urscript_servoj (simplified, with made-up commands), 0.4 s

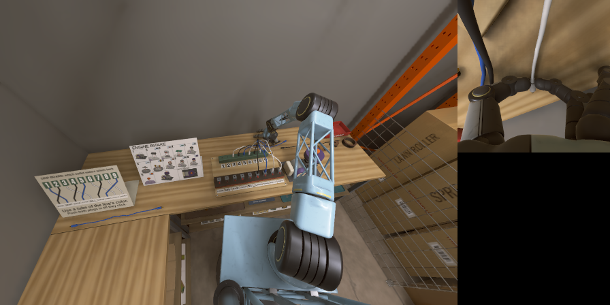R joints 15 72 17 75 132 -24 150, 916 -90 4, 28 -8 -96, 49 87 7, 6, tips 0 -18 156, 30 120 160, 0 12 159, -30 120 161. Torso joints 661. Base. Head 3 53. Camera 14 207 1004, 60 3 -80, 5 -100 0
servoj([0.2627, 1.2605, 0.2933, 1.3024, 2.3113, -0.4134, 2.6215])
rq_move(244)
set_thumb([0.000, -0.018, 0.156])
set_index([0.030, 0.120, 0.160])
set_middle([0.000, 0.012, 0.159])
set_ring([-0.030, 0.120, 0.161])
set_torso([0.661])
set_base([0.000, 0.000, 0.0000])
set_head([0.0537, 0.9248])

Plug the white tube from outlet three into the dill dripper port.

servoj([0.2627, 1.2625, 0.2936, 1.3024, 2.3109, -0.4087, 2.6221])
rq_move(255)
set_thumb([0.000, -0.003, 0.148])
set_index([0.030, 0.110, 0.167])
set_middle([0.000, -0.011, 0.144])
set_ring([-0.030, 0.108, 0.170])
set_base([0.000, 0.000, 0.0003])
